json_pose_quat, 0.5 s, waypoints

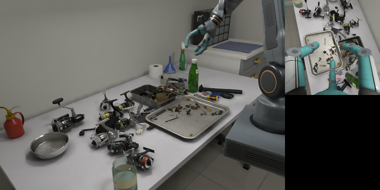R 468 -173 348, 39 53 -76, 64 -74 -19, 65, tips 0 -47 147, 32 19 147, -32 19 147. Camera 23 885 619, 53 -74 -41, -82 -57 -4
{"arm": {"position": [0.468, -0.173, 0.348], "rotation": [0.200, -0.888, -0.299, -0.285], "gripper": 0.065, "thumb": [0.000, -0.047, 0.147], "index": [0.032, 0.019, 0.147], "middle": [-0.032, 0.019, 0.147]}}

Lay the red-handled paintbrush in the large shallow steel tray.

{"arm": {"position": [0.531, -0.165, 0.280], "rotation": [0.040, -0.933, -0.323, -0.153], "gripper": 0.028, "thumb": [0.000, -0.024, 0.147], "index": [0.018, 0.010, 0.147], "middle": [-0.018, 0.010, 0.147]}}
